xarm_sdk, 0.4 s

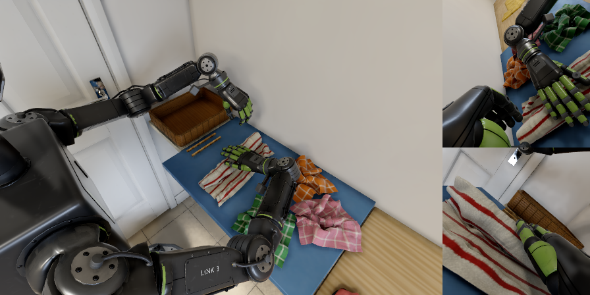R 531 -41 -14, -5 39 -92, -10 91 39, 29, tips 55 104 74, 27 143 97, 4 153 102, -18 145 98, -40 123 85. L 604 53 152, 17 4 -98, -17 98 1, 30, tips 15 -25 124, 21 -69 125, 4 -70 125, -12 -70 122, -28 -71 109. Base. Camera 150 -405 669, 44 54 -72, 75 -66 -4
right.set_servo_cartesian([530.8, -41.5, -13.6, 156.8, -0.2, -173.7])
right.set_gripper_position(256)
right.move_thumb(55.1, 104.2, 73.7)
right.move_index(26.8, 143.4, 97.2)
right.move_middle(4.1, 152.9, 102.3)
right.move_ring(-18.0, 144.8, 97.8)
right.move_little(-39.7, 122.9, 85.0)
left.set_servo_cartesian([603.6, 53.1, 152.1, 179.5, 10.0, -170.1])
left.set_gripper_position(264)
left.move_thumb(15.2, -24.5, 124.1)
left.move_index(20.8, -69.2, 125.1)
left.move_middle(3.7, -69.5, 125.5)
left.move_ring(-12.3, -70.0, 122.0)
left.move_little(-28.0, -71.5, 109.3)
base.move(0.0, 0.0, 0.0)

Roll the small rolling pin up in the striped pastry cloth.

right.set_servo_cartesian([533.2, -63.7, -14.4, 157.4, 0.1, -173.6])
right.set_gripper_position(277)
right.move_thumb(56.5, 101.6, 76.4)
right.move_index(26.8, 143.3, 97.3)
right.move_middle(4.1, 153.5, 101.5)
right.move_ring(-18.1, 144.9, 97.6)
right.move_little(-39.8, 123.1, 84.6)
left.set_servo_cartesian([603.7, 53.1, 152.0, 179.5, 10.0, -170.1])
left.move_thumb(15.1, -24.7, 124.1)
left.move_index(20.5, -69.7, 124.9)
left.move_middle(3.7, -69.7, 125.1)
left.move_little(-27.9, -71.5, 109.3)
base.move(0.0, 0.2, 0.0)
